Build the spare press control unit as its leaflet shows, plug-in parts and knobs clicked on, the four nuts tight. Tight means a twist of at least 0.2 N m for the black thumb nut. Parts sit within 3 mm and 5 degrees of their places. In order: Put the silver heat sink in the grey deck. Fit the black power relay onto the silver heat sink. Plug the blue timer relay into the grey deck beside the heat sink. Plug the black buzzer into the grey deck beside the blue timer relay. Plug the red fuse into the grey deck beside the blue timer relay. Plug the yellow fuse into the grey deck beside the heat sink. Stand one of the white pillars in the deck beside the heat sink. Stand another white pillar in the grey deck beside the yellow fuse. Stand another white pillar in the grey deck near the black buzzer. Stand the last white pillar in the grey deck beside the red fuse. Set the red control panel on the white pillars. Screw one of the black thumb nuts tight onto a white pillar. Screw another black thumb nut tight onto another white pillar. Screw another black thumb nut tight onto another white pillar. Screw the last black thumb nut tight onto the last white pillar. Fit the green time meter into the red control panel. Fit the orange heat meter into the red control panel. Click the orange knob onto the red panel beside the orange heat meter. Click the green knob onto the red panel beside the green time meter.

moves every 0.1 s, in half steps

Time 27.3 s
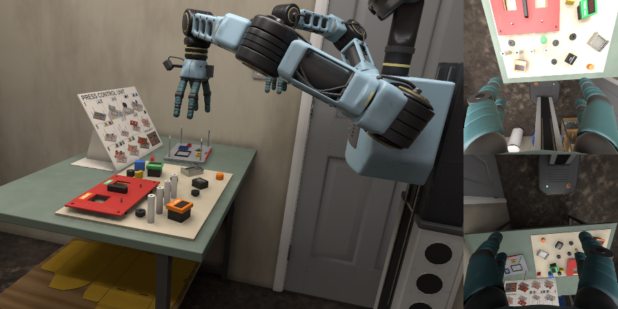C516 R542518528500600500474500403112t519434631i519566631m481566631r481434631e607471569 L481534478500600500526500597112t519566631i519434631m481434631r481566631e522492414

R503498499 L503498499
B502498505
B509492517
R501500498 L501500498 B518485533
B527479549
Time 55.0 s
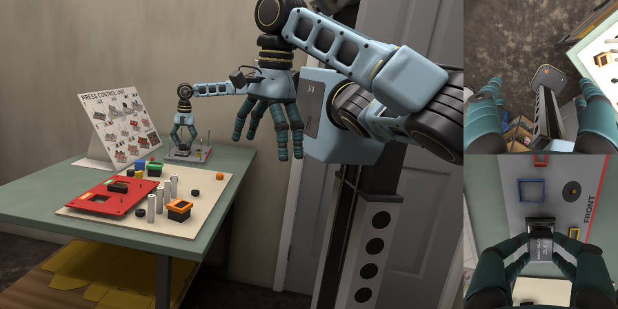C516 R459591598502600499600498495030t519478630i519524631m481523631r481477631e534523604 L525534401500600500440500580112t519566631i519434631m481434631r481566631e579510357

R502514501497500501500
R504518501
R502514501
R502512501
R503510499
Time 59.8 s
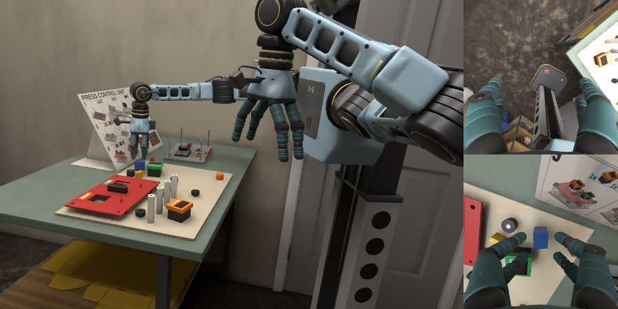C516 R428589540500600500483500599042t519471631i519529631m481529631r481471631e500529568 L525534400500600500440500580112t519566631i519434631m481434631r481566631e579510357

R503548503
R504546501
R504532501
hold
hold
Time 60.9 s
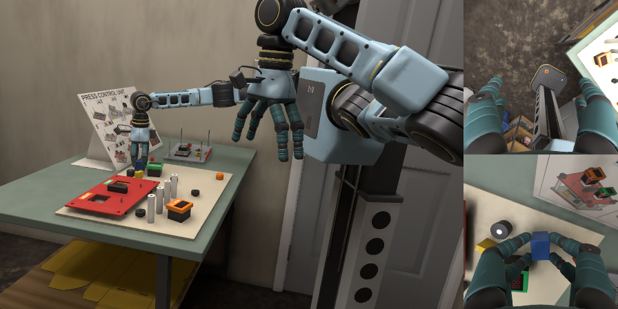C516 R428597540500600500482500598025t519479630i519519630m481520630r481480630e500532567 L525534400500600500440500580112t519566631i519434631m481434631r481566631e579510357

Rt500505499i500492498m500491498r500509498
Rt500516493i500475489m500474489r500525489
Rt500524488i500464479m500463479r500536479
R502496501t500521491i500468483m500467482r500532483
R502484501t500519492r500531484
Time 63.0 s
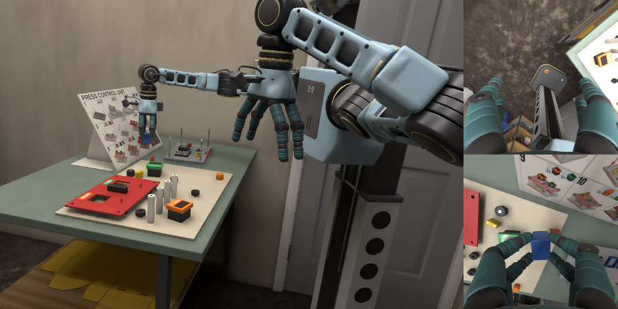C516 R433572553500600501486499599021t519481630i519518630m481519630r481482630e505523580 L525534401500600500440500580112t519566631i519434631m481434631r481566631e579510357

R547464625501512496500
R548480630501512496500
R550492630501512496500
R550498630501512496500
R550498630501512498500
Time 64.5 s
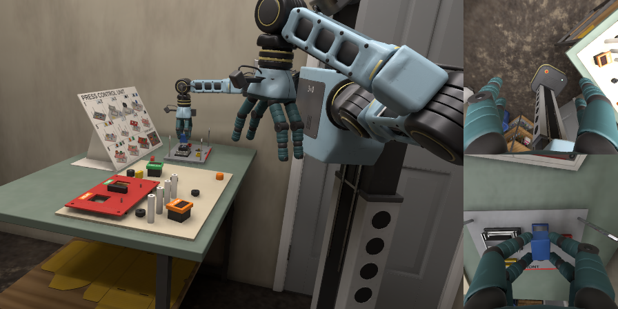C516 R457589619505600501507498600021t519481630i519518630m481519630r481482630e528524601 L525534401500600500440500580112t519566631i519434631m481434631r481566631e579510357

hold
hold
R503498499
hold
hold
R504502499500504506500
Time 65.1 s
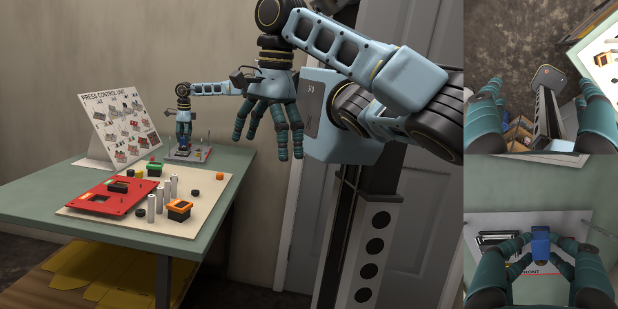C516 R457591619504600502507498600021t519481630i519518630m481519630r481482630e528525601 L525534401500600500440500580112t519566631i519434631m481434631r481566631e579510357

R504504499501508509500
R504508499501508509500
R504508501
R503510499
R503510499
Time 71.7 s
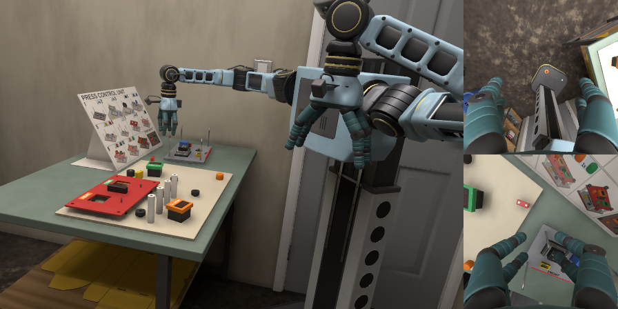C516 R443573575499600501455498589042t518471631i519529631m481529631r481471631e515519601 L556534398500600500420500560112t519566631i519434631m481434631r481566631e620510370

B487482571
B488484564
B490487553
B492491539
B495494524
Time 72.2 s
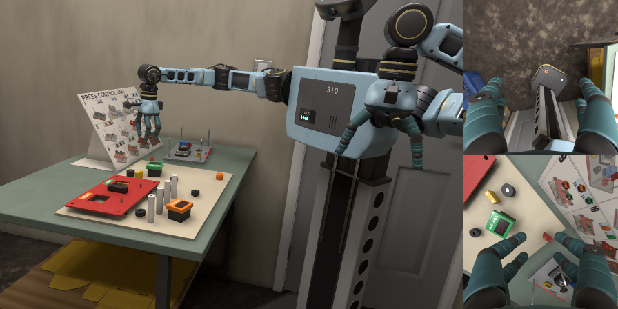C516 R432574553499600501439498579042t518471631i519529631m481529631r481471631e497519592 L578534401500600500410500543112t519566631i519434631m481434631r481566631e648510388

hold
hold
hold
hold
hold
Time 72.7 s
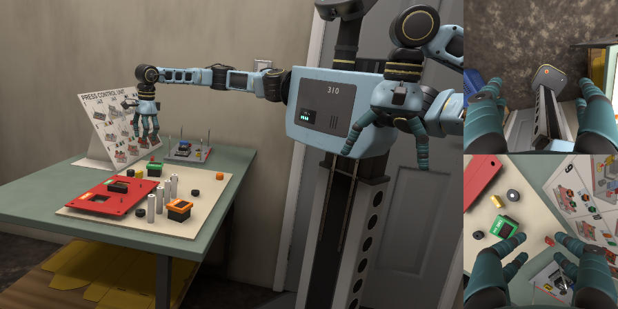C516 R430574549498600501436498577042t518471631i519529631m481529631r481471631e495519591 L580534402500600500409500541112t519566631i519434631m481434631r481566631e650510390

hold
hold
hold
R500498494500488500500
R497498484500474500500
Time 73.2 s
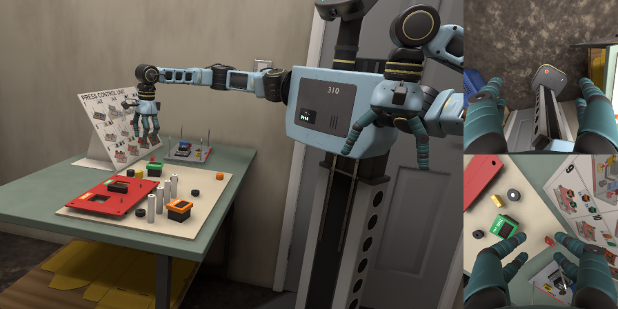C516 R430574549498600501434498575042t518471631i519529631m481529631r481471631e495519591 L581534402500600500409500541112t519566631i519434631m481434631r481566631e650510390

R492498472500456500500
R489498463500442500500
R487498458500432500500
R486500453500426500500
R486502453501424498500
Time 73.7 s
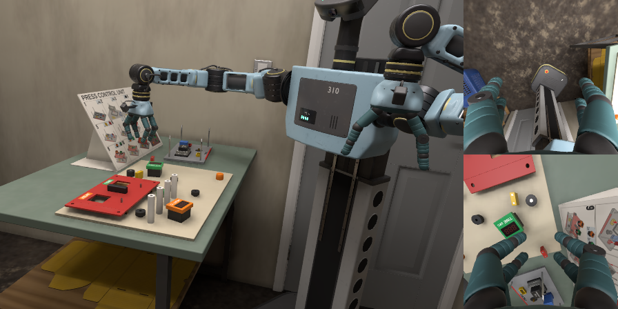C516 R428574540499600501408499539042t518471631i519529631m481529631r481471631e491521586 L581534402500600500409500541112t519566631i519434631m481434631r481566631e650510390

R487506451501424498500
R486518453500424500500
R486534453498424499500
R489556458498432499500
R490574465498444499500
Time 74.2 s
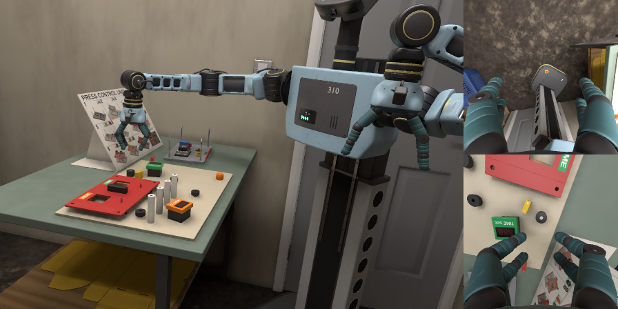C516 R424580531500600500401500485042t518471631i519529631m481529631r481471631e486524577 L581534402500600500409500541112t519566631i519434631m481434631r481566631e650510390

R494574479500464500500
R499562491
R503536499
R502516501
hold
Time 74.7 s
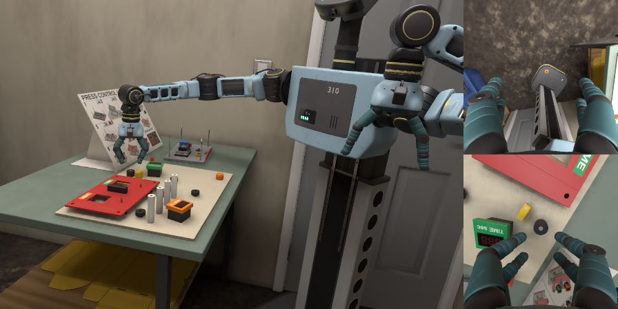C516 R424591529500600500403500474042t518471631i519529631m481529631r481471631e485528574 L581534402500600500409500541112t519566631i519434631m481434631r481566631e650510390

R502500501
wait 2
R503516499
R503534499
R503548499
R503546499
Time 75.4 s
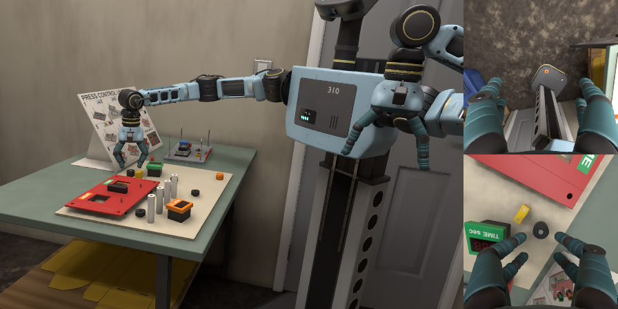C516 R424595528500600500403500474042t518471631i519529631m481529631r481471631e485529573 L581534402500600500409500541112t519566631i519434631m481434631r481566631e650510390

R503530499
hold
R502502501
hold
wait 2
Rt500506500i500494500m500495501r500506500
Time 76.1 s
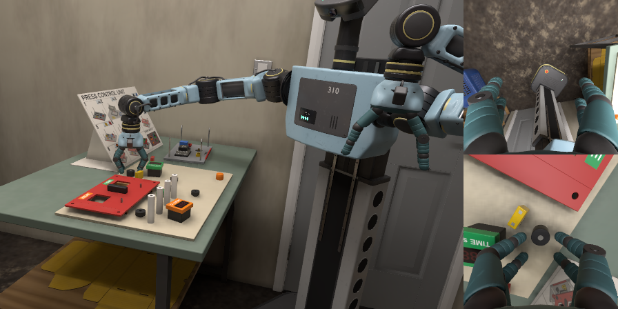C516 R424599528500600500403500474042t518471631i519529631m481529631r481471631e485530573 L581534402500600500409500541112t519566631i519434631m481434631r481566631e650510390

Rt500512500i500488500m500489501r500512500
Rm500489500
Rt500507498i500489497m500489497r500512497
Rt500514494i500476490m500477490r500523490
Rt500520491i500469484m500472486r500528485
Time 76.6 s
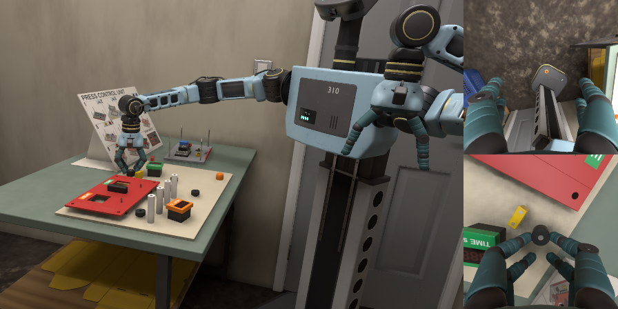C516 R424599528500600500403500474022t518481630i519519631m481513628r481488629e485530573 L581534402500600500409500541112t519566631i519434631m481434631r481566631e650510390

Rt500518492i500472486m500480489r500520489
Rt500519493i500471487m500487494r500513494
Rt500517494i500473488m500489495r500512495
Rr500511495
Rt501515494i500474489m500490495r500510495
Rt501514495i500477490m500492496r500508496
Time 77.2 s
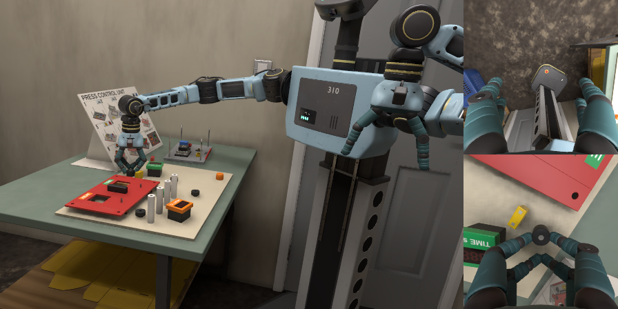C516 R424599528500600500403500474021t518482630i519519631m481506626r481495626e485530573 L581534402500600500409500541112t519566631i519434631m481434631r481566631e650510390

Rt500513496i500478491m500494497r500506497
Rt500512496i500479492m500495498r500505497
Ri500480493r500504498
Rt500511496i500481493m500496498r500503498
R502496501t500511497i500482494m500497499
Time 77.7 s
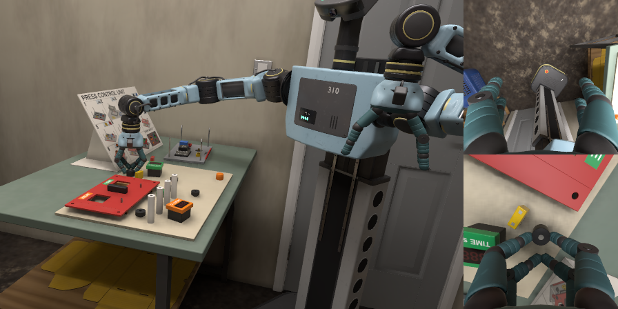C516 R424599528500600500403500474022t519482630i519519631m481507627r481494627e485530573 L581534402500600500409500541112t519566631i519434631m481434631r481566631e650510390

R502486501t500510497r500503499
R502470501
R502450501i500483494m500498499r500502499
R502436501t500510497r500502499
R502434501t500509497i500484494m500499499r500501499
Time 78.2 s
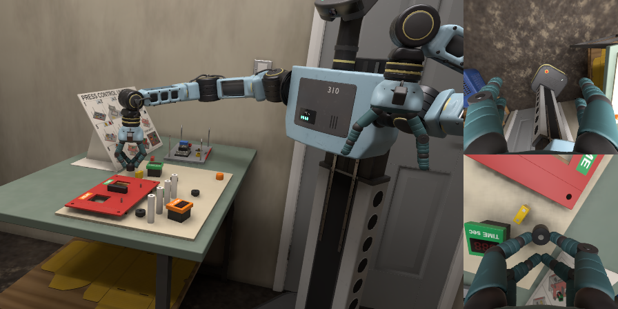C516 R424593528500600500403500474022t519481631i519519631m481507627r481494627e485528574 L581534402500600500409500541112t519566631i519434631m481434631r481566631e650510390

R502442501i500485495m500499500
R502462501r500501500
R502480501
hold
hold
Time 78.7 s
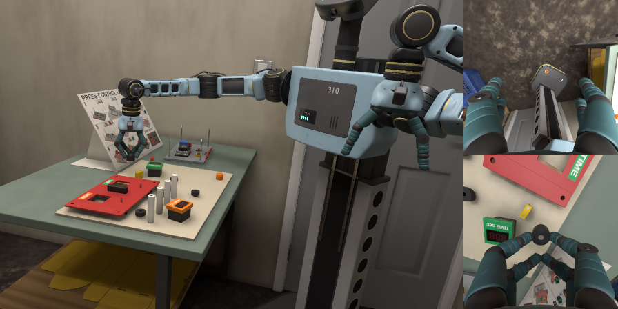C516 R424585528500600500403500474022t519481631i519520631m481508627r481493627e485526575 L581534402500600500409500541112t519566631i519434631m481434631r481566631e650510390

hold
R511484518500504500500t500515495i501475489m500490495r500510495
R523468539500510500500t500524489i501463479m500478486r500522485
R539450568499516502500t500527486i501459474m500475482r500525481
R551440587499520502500t500528486i501458473m500474482r500525482
R559438602500524500500i501458473
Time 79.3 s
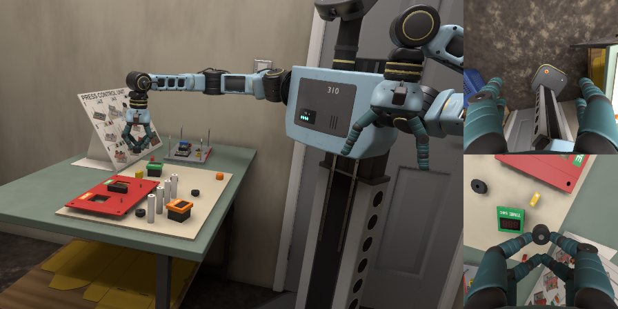C516 R429578537499600500402499481020t519483630i519519631m481506626r481496626e490522584 L581534402500600500409500541112t519566631i519434631m481434631r481566631e650510390

R563438609501526498500t500527487i501458473
R566446612501528498500i501458473
R569454616501528498500e589458574
R572464621501530498500e596460566
R573472623499530497500e604468560
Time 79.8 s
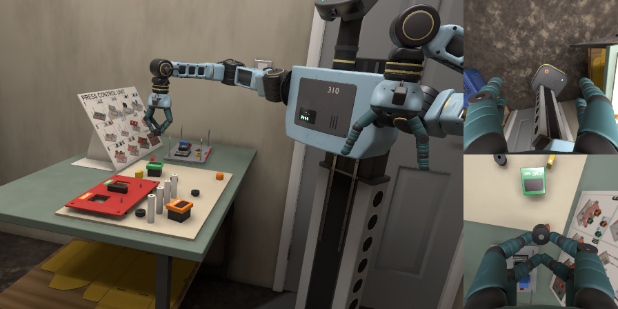C516 R441568558498600500400498499020t519483630i519519631m481505626r481496626e508513601 L581534402500600500409500541112t519566631i519434631m481434631r481566631e650510390

R573484623499530497500
R571492623501530498500
R573498623501530498500
R573500623501530498500
R573504623500530500500e602482517
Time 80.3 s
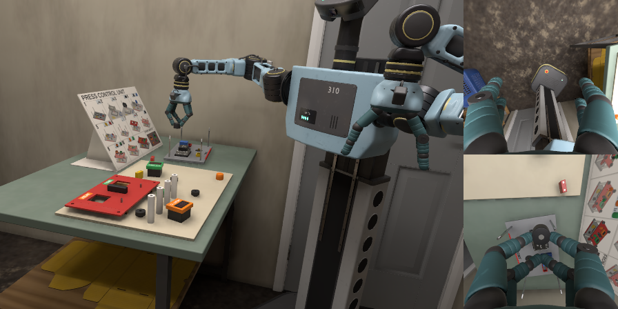C516 R457566587499600500403499523020t519483630i519519631m481505626r481496626e531506610 L581534402500600500409500541112t519566631i519434631m481434631r481566631e649510390

R571506623500530500500e591494511
R571510623500530500500
R572514621500530500500
R569524616500528500500
R562534605501526498500
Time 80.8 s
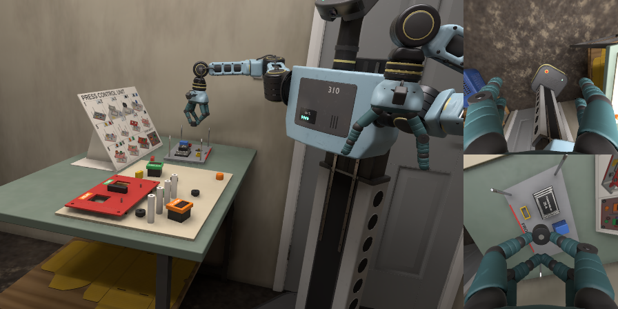C516 R472568613498600499410499544020t519483630i519519631m481505626r481496626e549505611 L581534402500600500409500541112t519566631i519434631m481434631r481566631e649510390

R542558571t500526487i501458472e527516501
R522580537503508499500
R505596510
R500598500i501458473
R501584498i501458473
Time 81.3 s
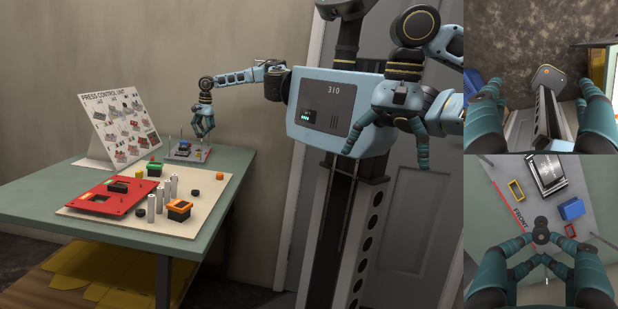C516 R477585622499600500414499550020t519483630i519519631m481505626r481496626e550509612 L581534402500600500409500541112t519566631i519434631m481434631r481566631e650510390

R501566498i501458472
R503540499i501458472
Ri501458472
R502504501i501458472
Ri501458472
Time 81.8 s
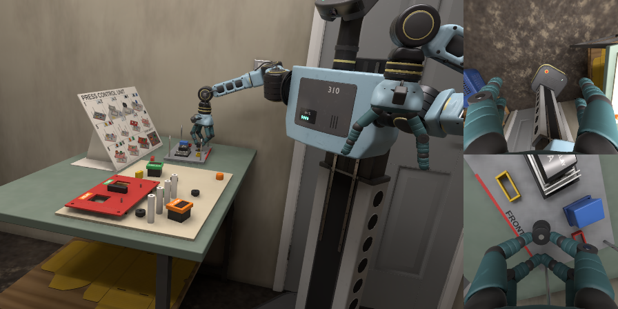C516 R477594622499600500413499550020t519483630i519519631m481505626r481496626e548511612 L581534402500600500409500541112t519566631i519434631m481434631r481566631e649510390

Ri502458472
Ri502458472
Rt500526488i502458472
Ri502458472
R500498500i502458472
R498500499i502458472
Ri502458472e502508501
R501500498i502458472
Ri502458472
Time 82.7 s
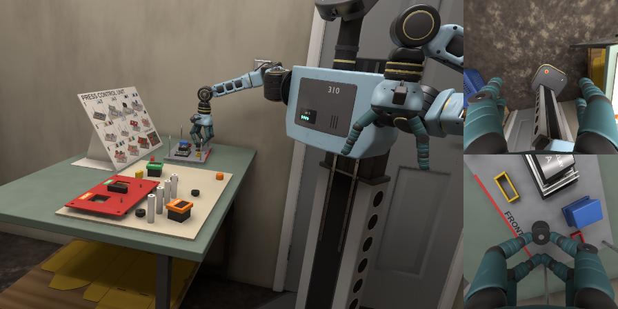C516 R477594622499600500413499550020t519483630i519519631m481505626r481496626e548512612 L581534402500600500409500541112t519566631i519434631m481434631r481566631e649510390

Ri502458472
Ri502458472
R502502501499500502500i502458472
R502508501497500503500i502458472
R504514501i502458472
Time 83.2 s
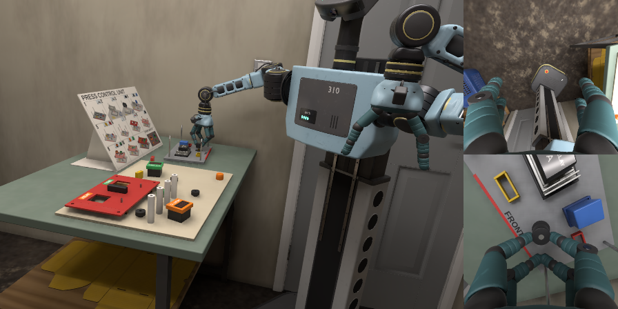C516 R477595622498600499413498550020t519483630i519519631m481505626r481496626e549512612 L581534402500600500409500541112t519566631i519434631m481434631r481566631e650510390

R502516501i502458472
R502514501i502458472
Ri502458472
Ri502458472
Ri502458472
Ri502458472
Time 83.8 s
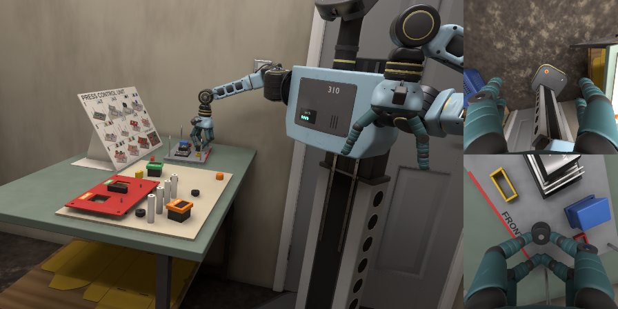C516 R477597622497600499413498550020t519483630i519519631m481505626r481496626e548513612 L581534402500600500409500541112t519566631i519434631m481434631r481566631e650510390

Ri502458472
Ri502458472
R502504501i502458471
R502508501i502458471
R500512500i502458472
R501512498i502458472
R501514498i502458472
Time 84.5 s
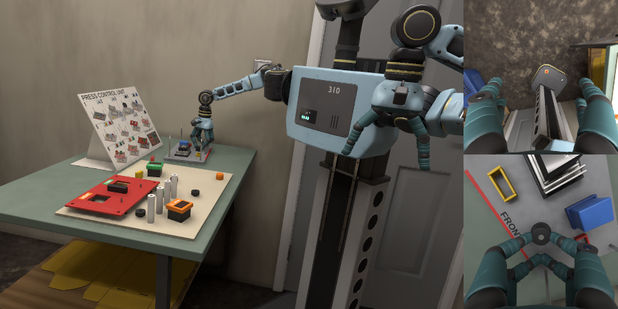C516 R477598622497600499413498550020t519483630i519519631m481505626r481496626e548513612 L581534402500600500409500541112t519566631i519434631m481434631r481566631e650510390

R500518500i502458472
R500522500i502458472
R502526501i502458472
Rt500528486i500459474
hold
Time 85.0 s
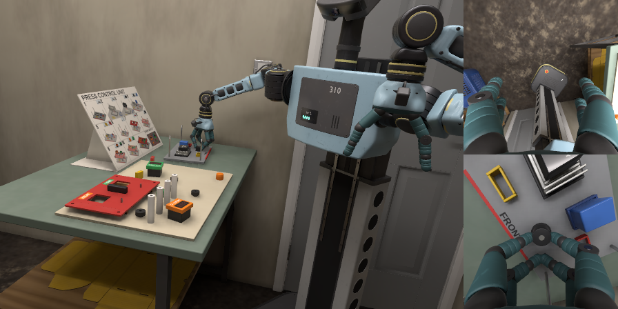C516 R477599622496600498414497550020t519483629i519520631m481505626r481496626e548514612 L581534401500600500409499541112t519566631i519434631m481434631r481566631e650510390

hold
hold
R499514502
R500504500
R500496500
R500490500
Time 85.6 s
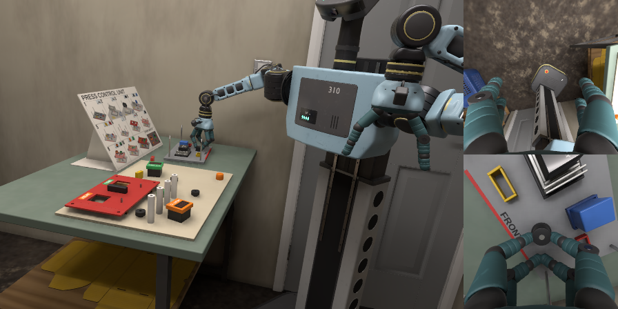C516 R477598622497600498414498550020t519483630i519520631m481505626r481496626e548513612 L581534402500600500409500541112t519566631i519434631m481434631r481566631e650510390

R500488500
hold
hold
hold
Rt500515494i500477490m500486492r500513492
Rt500501500i500501500m500501500r500501500
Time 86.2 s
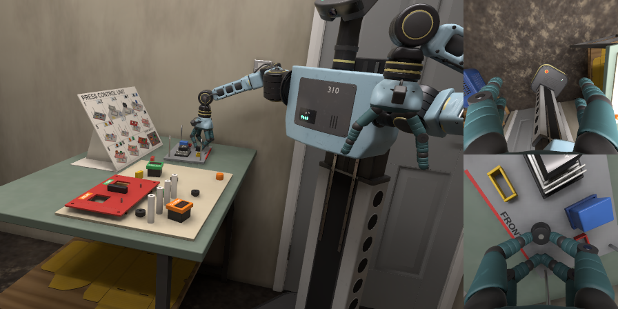C516 R477598622498600499413498550021t519482630i519519631m481506626r481495626e548512612 L580534402500600500409500541112t519566631i519434631m481434631r481566631e649510390

Rt500498500i500502500m500502500r500498500
Rt500496499i500504499m500504500r500496500
Rt500491500i500509500m500513502r500486502
Rt500490500m500516503r500483503
Rt500495501i500504500m500515503r500484503
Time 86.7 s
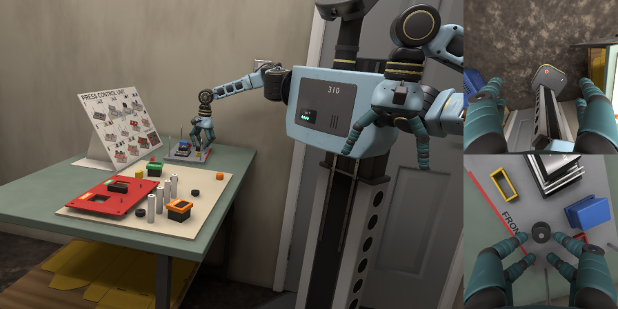C516 R477597622497600499413498550040t519472630i519528631m481519629r481481629e548512612 L581534402500600500409500541112t519566631i519434631m481434631r481566631e649510390

Rm500510502r500489502
Rr500493502
Rm500504501
hold
hold
R502478501t500505500i500495500m500496500r500505500e511500499
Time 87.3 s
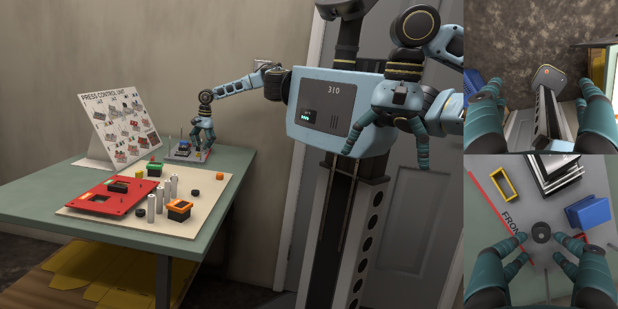C516 R477597622497600499413498550039t519472631i519528631m481528631r481473631e548512612 L581534402500600500409500541112t519566631i519434631m481434631r481566631e650510390

R502452501
R500416500t500505500r500505500
R501392498t500501500i500499500m500499500r500501500
R496376492500498500500t500506499i500491498m500491498r500509498e516470495
R489376484500496500500t500501500i500498500m500497500r500502500e510472495
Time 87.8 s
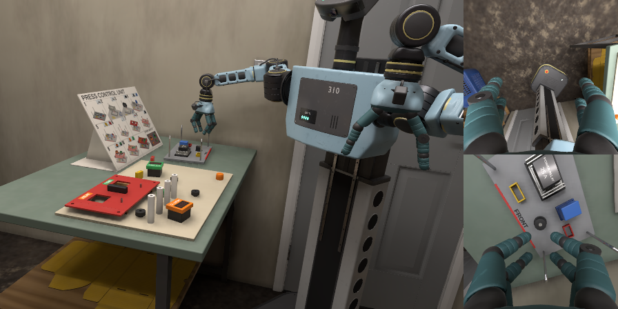C516 R477578622497600499413498550024t519480631i519520630m481521630r481480630e552508611 L581534402500600500409500541112t519566631i519434631m481434631r481566631e649510390

R466404455501486498500t500506499i500492498m500492498r500509498e482480498
R443442424501478498500t500499501i500502501m500501501r500498501e453490501
R425474401501470498500i500502501m500502501r500497501
R418492393501466498500
R416498390501466498500
